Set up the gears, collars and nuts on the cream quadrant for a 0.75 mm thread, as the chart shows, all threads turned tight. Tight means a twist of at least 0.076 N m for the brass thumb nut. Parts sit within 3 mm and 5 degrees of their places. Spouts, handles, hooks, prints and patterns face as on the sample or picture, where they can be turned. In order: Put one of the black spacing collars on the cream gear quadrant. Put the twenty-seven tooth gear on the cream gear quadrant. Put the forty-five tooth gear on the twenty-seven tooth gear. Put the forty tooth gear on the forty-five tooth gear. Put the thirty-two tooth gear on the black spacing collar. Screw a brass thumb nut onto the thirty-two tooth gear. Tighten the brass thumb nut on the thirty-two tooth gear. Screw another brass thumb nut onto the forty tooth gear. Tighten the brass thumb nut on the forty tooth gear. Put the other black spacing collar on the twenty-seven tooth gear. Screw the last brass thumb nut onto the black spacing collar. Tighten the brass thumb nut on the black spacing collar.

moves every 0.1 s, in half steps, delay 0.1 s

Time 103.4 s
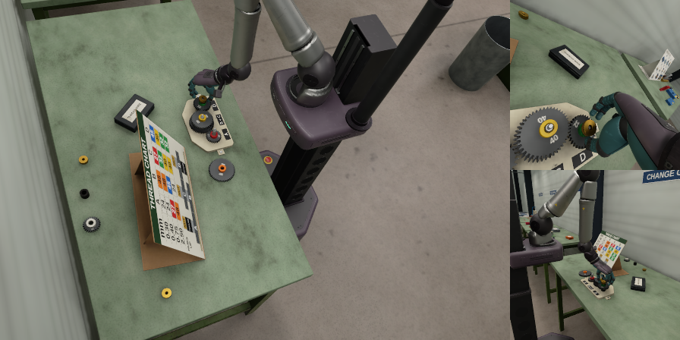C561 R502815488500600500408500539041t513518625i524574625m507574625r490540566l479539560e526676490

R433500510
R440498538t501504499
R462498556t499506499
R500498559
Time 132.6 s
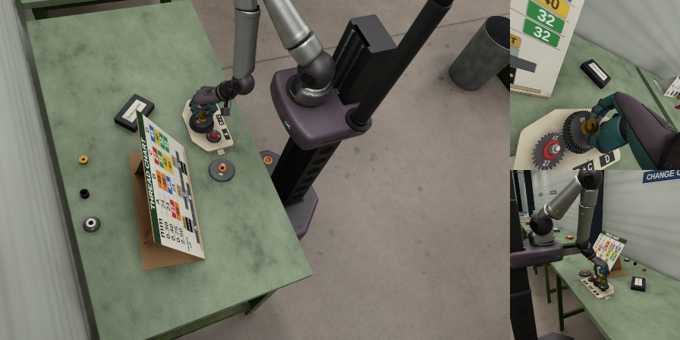C561 R505815470500600499404500529024t515527624i524566625m507565625r490540566l479539559e525684502

R502498500502548500500t503527491i498490497m499489496r500500497l501500497
R500498500500548500500i499489497r500500497l501501497
R500498502500534500500r500500497l501500498
Rr500500497l500500498
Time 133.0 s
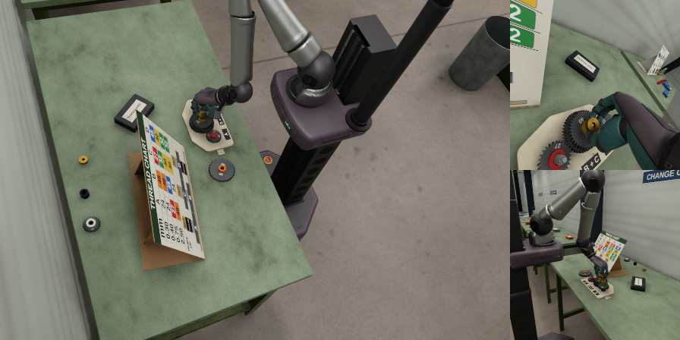C561 R505815470500600500415500553021t515529624i524565625m505564625r490540562l479540556e521686498

Rr500500497l500500498
hold
Rr500501498l500501498
hold
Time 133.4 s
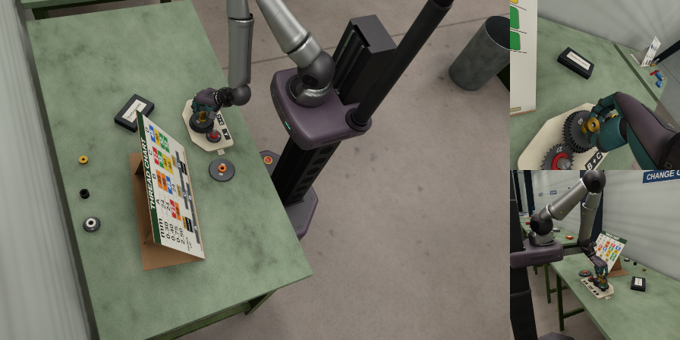C561 R505815470500600500418500557022t515528625i524566625m505564625r491541558l479540552e521686497

Rt501513497i499495499m500494498
R500500502t501500500i500499500m500499500r500499501l500499501
Rt500498500i500502500m500502500
Rt500497500i500504500m500504500
Rt500493500i500509500m500509500r500500502l500500502
Rt500492499i500506500r500500503l501499502
R502500500t500495499m501505500r500500503l501499503
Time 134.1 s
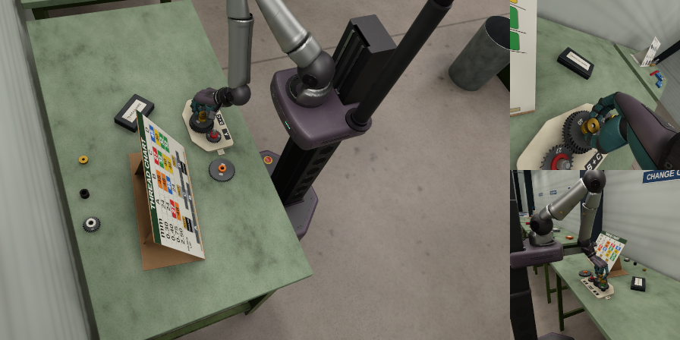C561 R504815470500600500418500557034t515522625i524572625m505571625r491540560l478539554e521686497

Rt500499500
R491500494500492500500r500500502l500500502
R472500487500478500500r500500502l500500502
R449500487500464500500
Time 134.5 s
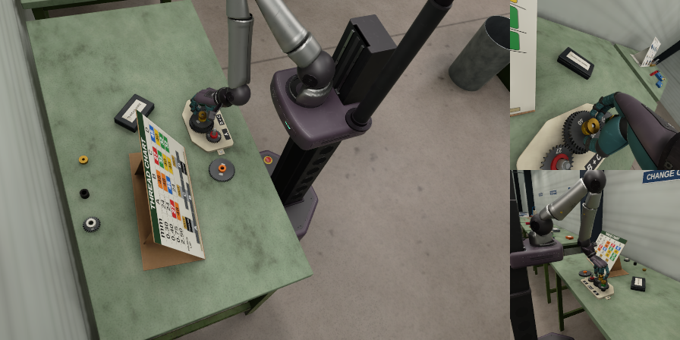C561 R504815470500600500417500555039t515519624i524573625m506574625r491540563l479538557e521686497

R434498496500454500500r499500502l500500502e519488520
R433498512500452502500
R444496531500450502500
R471498539500450502500t499503499r500501501l500501501
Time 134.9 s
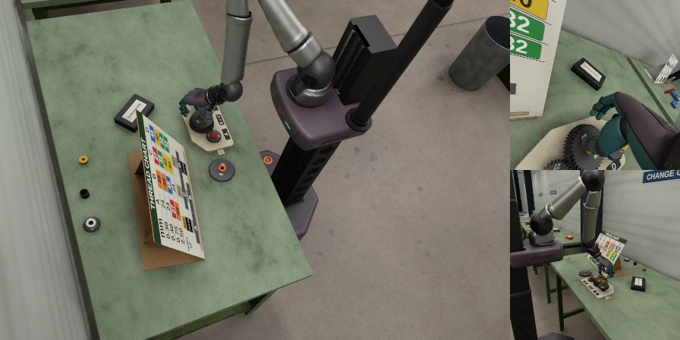C561 R493815469500600500406500534040t516518625i524573625m506574625r490540565l479538559e524684501

R503498539500450500500t498502499
R538498529500458500500
R565498513t500499500
R574498495e520510536
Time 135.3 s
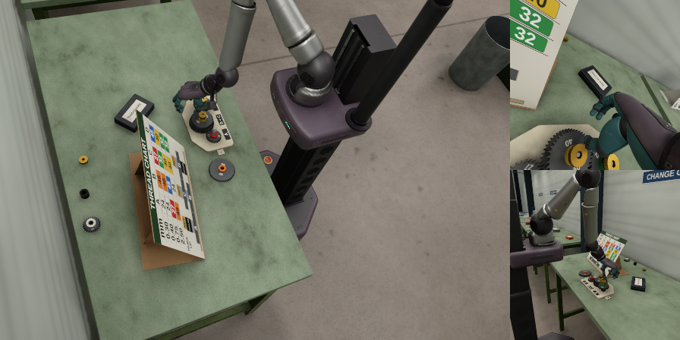C561 R494815475500600500400500508038t515521624i524573625m506574625r490540566l478539560e531682510

R570498470
R551498462t502497501
hold
hold
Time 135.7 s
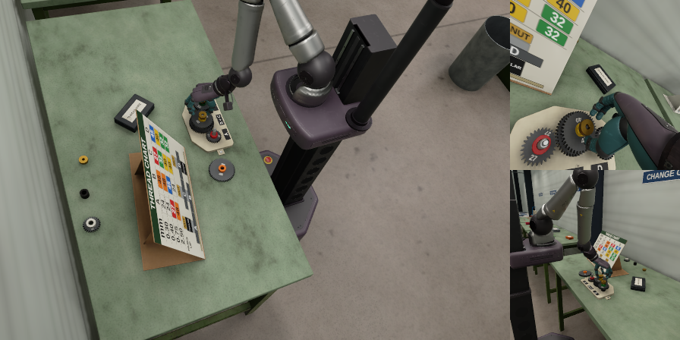C561 R504815471500600500400500505039t515519624i524573625m506574625r490541566l478539560e531684511

Rt500501500
hold
hold
R502498498t500505500i500496500m500495500
R502498498500502500500
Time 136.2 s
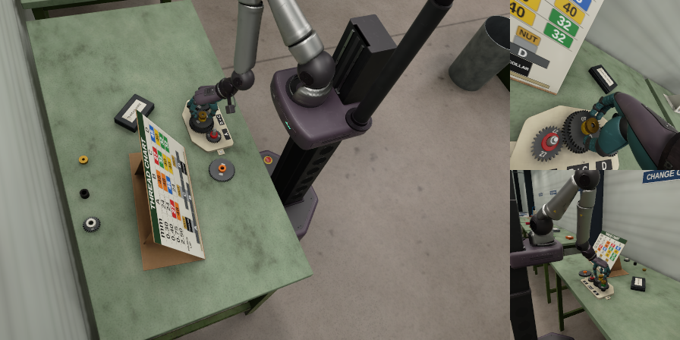C561 R505815470500600500400500505039t515520625i524573625m506574625r490541566l478539560e530684511

R502498498500504500500t500505500i500496500m500495500
R502500500500508500500t500505500i500496500m500495500
R502500500500518500500t499504500i500496500m500495500
R502500500500526500500t499504500i500496500m500495500
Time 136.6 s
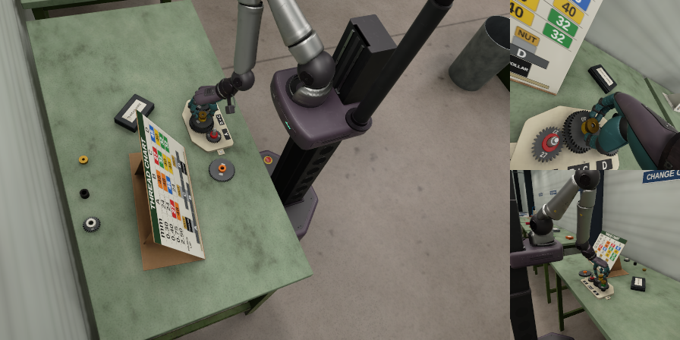C561 R505815470500600500400500508026t516526625i524567625m506567625r490541566l478539560e529684510

R500500500500538500500t500499500i500496500m500499500
R502500500500544500500t501506499i499499500m500498499e474512475
R502500500500548500500t502516495i498495498m500493497r500500498l501500498
R502500500500548500500t503526491i498491497m499489495r500500497
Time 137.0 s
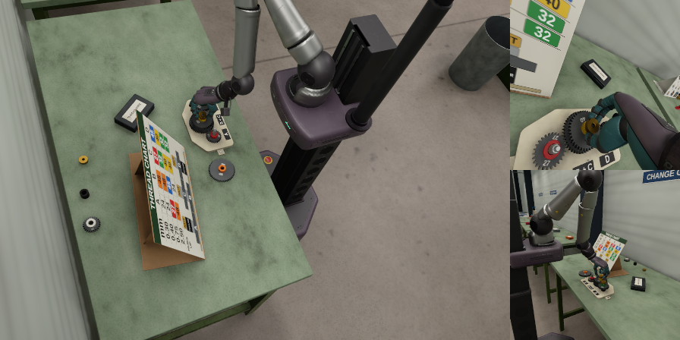C561 R504815470500600499404500528024t514527625i524566625m506565625r490541566l478539560e526686506

R502498500502548500500t504526491i498489497m499488495r500500497l501500497
R500498500502546500500i498488496r500500497e476514477
R500498502502534500500m500488495r500500497l501500497
R502498502500520500500r500500497
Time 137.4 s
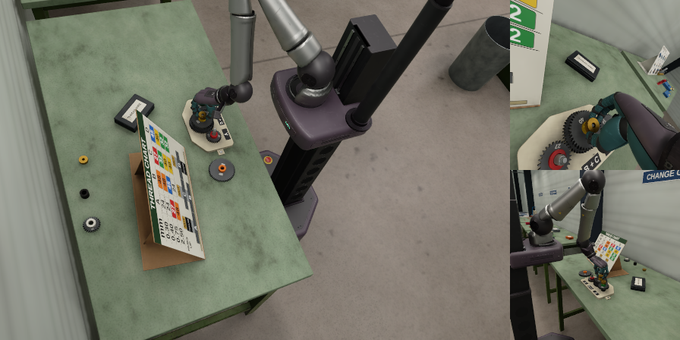C561 R505815470500600500415500552021t513529624i523565625m506564625r490540562l479539557e522688502

Ri499489497r500500497l500500498
Rt506526491r500501497l500500498
hold
Rt507526491r500501498l500501498
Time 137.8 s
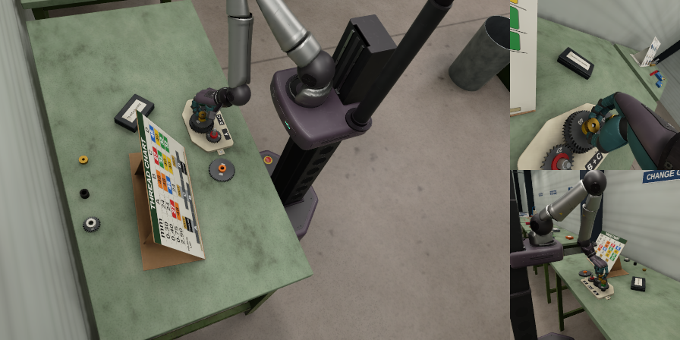C561 R505815470500600500418500557021t513529624i524565625m506565625r490541559l479539554e521688502

Rt503513497i499495499m500494498r500500499l500500499
R502500502t499500500i499500500m500499500r500499501l500500501
R491500496500492500500t500498500i500502500m500502500
R470500487500478500500t500496500i500504500m500504500r500500501
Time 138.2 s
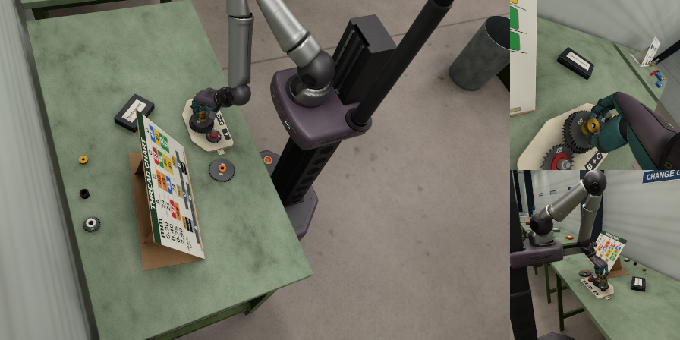C561 R504815470500600500418500557024t513527625i524565625m507565625r490540558l479540553e521688502

R448500487500462500500t501493500i500509500m500509500r500500502l500500502
R432500496500454500500t503495499i500506500m500507500l500499504
R430500514500452502500t503499499r500500502
R442498530500450502500t502503499i499501500r500500502l501500503
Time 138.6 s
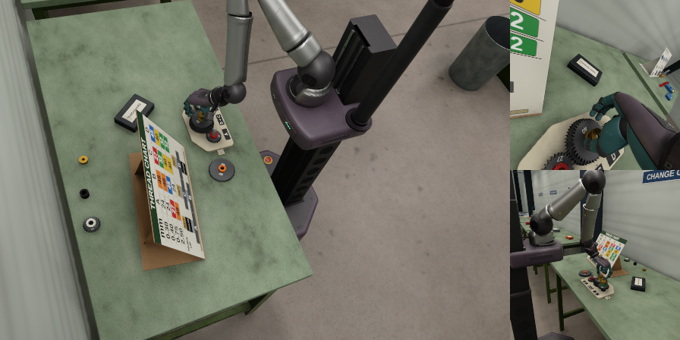C561 R496815468500600500408500540043t516514625i524573625m507573625r490540561l478539556e524686503

R471498539500450502500t499504499r500500502e545488555
R505498540500450500500t499503500r500500502l500500502e552492564
R538498527500458500500t499502500r500500502
R565498513t499501501r500500502l500500501
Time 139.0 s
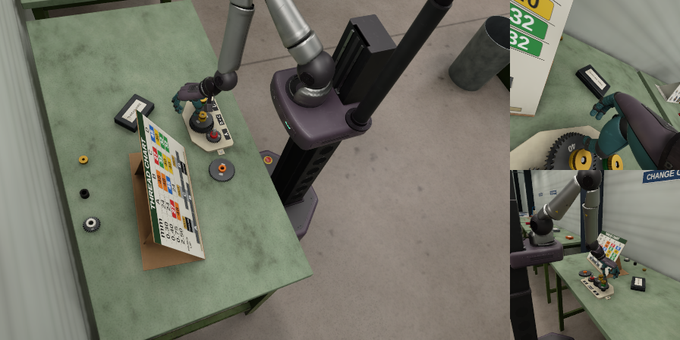C561 R492815474500600500401500514039t516519624i523573625m507574625r491540563l479539559e531684512

R572498493r500500502
R570498470
R551498462500498500500t502497500
R530498471t503498500
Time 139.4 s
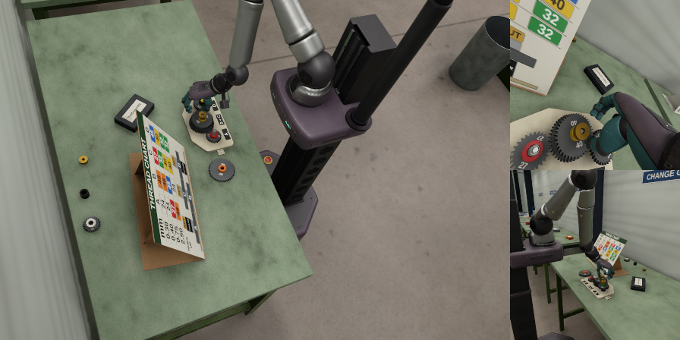C561 R502815473500600500400500505038t514520624i523573625m507574625r491540565l479539560e532685514

Rt501499500
hold
hold
Rt500501500
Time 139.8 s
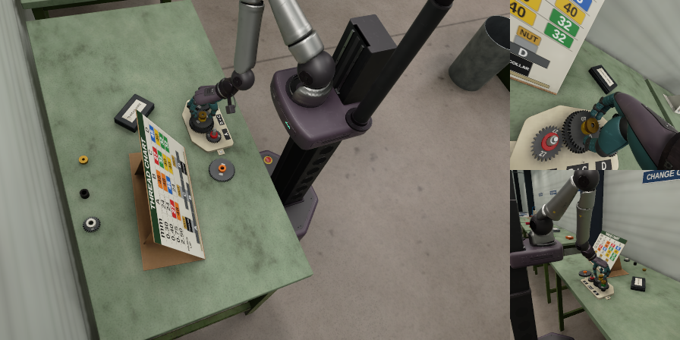C561 R505815470500600500400500505039t515519624i523573625m507574625r491540565l479539560e531685513

Rt500505500i500496500m500495500
hold
R500500498500502500500t500505500i500496500m500495500
R500500498500506500500t500504500i500496500m500495500
R502500498500510500500t500504500i500496500m500495500
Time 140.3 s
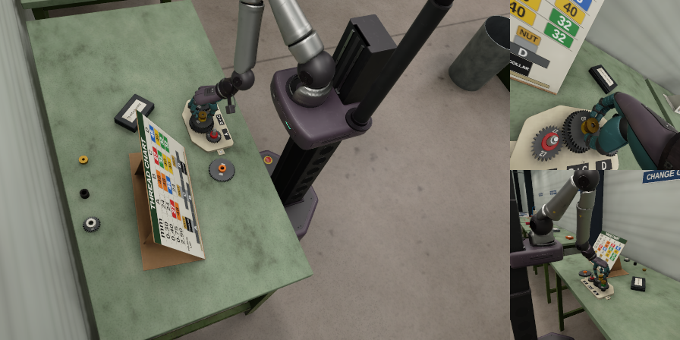C561 R505815470500600500400500506028t516525624i523568625m507567625r491540565l479539560e531686513

R502498500500518500500t499504500i500496500m500495500e492508499
R502498500500526500500t500499500i500496500m499500500
R502500500500536500500t500505499i500498500m499497499
R502500500500544500500t502516496i499495498m499493497r499500498l500500498
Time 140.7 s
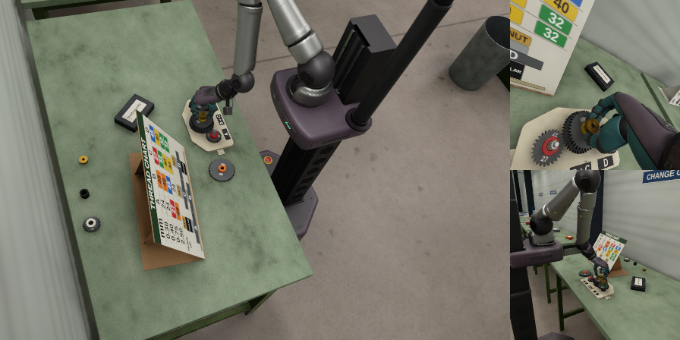C561 R504815470500600500402500519025t515526625i524566626m506566626r491540565l479539560e529687512

R502500500500548500500t503524493i499491497m500489496r500500497l501500497
R502498500500548500500t503518495i499493498m500492497r500500497
R502498500500548500500t504518495i499492498m500491497r500500497l501501497
R502498500502546500500t505520494i498491498m500489496r500500497e475516479
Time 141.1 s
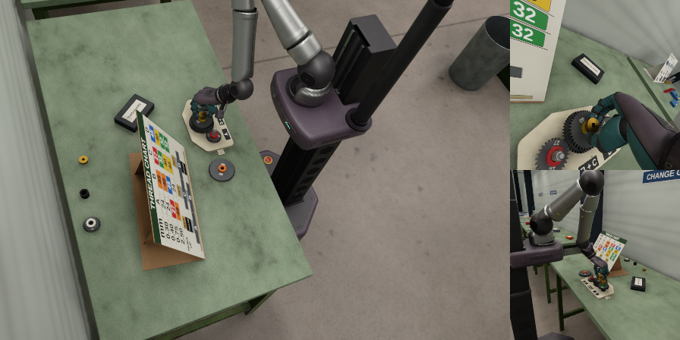C561 R505815470500600499410500544021t513528624i524565625m506564625r490540562l479539556e524689507

R502498500502534500500t506523492i498490497m500488495r500500497l500500498
Rt507525491i498489496m499487495r500500497l500500498
R504498503500508500500t508525491l500500498
Rt509525491r500501498l500501498
